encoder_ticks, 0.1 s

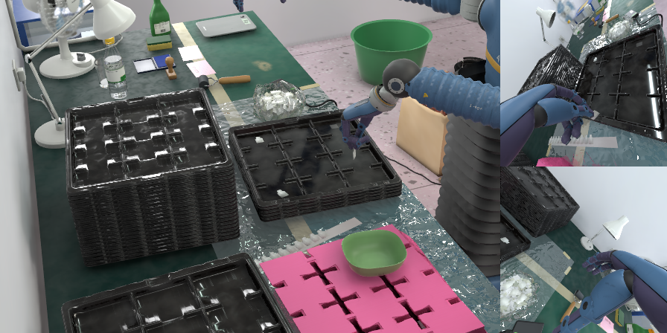R joints 98 56 -56 104 -109 96 -139, 750 -360 1124, 0 0 -100, 100 0 0, 116, tips 15 -27 139, 23 111 142, 6 111 142, -11 112 137. L joints 112 64 -91 109 99 -63 0, 714 306 976, -1 2 -100, -69 72 3, 0, tips 24 -60 141, 22 -71 142, 5 -24 101, -8 -21 90. Torso joints 230. Camera 1357 1659 1919, -21 -81 -55, -95 29 -6
3167,2683,1409,3227,803,3138,463,116,15,-27,139,23,111,142,6,111,142,-11,112,137,3324,2774,1011,3289,3172,1336,2045,0,24,-60,141,22,-71,142,5,-24,101,-8,-21,90,230

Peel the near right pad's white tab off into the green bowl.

3166,2683,1408,3227,803,3138,463,116,15,-27,139,23,111,142,6,111,142,-11,111,137,3331,2809,1002,3268,3140,1335,2083,1,25,-64,139,22,-65,141,5,-24,100,-8,-21,90,230
